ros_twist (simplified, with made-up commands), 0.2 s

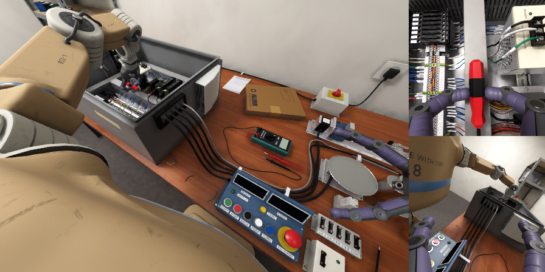R 319 -110 1027, -26 96 -10, 87 28 41, 126, tips 0 -74 146, 0 74 147. L 422 705 851, 0 42 -91, 100 0 0, 18, tips 0 18 130, 0 -16 130. Camera 95 42 1263, 51 34 -79, 55 -84 0

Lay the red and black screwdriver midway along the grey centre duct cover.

right_twist: {linear: {x: -0.003, y: 0.000, z: 0.001}, angular: {x: 0.00, y: 0.00, z: 0.00}}
right_gripper: {position: 0.126}
right_thumb: {thumb_x: 0.000, thumb_y: 0.000, thumb_z: 0.000}
right_index: {index_x: 0.000, index_y: 0.000, index_z: 0.000}
left_twist: {linear: {x: -0.004, y: -0.019, z: -0.036}, angular: {x: 0.00, y: 0.00, z: 0.00}}
left_gripper: {position: 0.003}
left_thumb: {thumb_x: 0.000, thumb_y: 0.000, thumb_z: 0.000}
left_index: {index_x: 0.000, index_y: 0.000, index_z: 0.000}
